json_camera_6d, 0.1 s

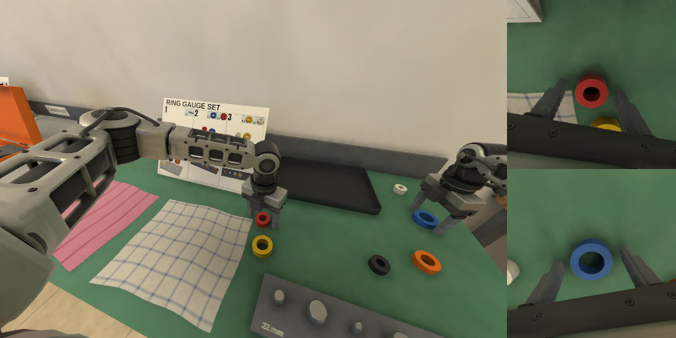R 512 141 499, 0 81 59, -5 59 -81, 80. L 27 143 498, 0 81 59, 84 32 -44, 69. Base. Camera 430, 0 -81 -59
{"right": {"position": [0.512, 0.141, 0.499], "rotation": [0.999, 0.028, -0.039, -0.048, 0.589, -0.806], "gripper": 0.080}, "left": {"position": [0.027, 0.143, 0.498], "rotation": [0.539, -0.497, 0.679, 0.842, 0.318, -0.436], "gripper": 0.069}, "base": [0.000, 0.000, 0.000]}

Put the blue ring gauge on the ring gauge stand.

{"right": {"position": [0.512, 0.144, 0.501], "rotation": [0.999, 0.024, -0.033, -0.041, 0.596, -0.802], "gripper": 0.048}, "left": {"position": [0.027, 0.146, 0.500], "rotation": [0.540, -0.499, 0.678, 0.842, 0.318, -0.436], "gripper": 0.036}, "base": [0.000, 0.000, 0.000]}
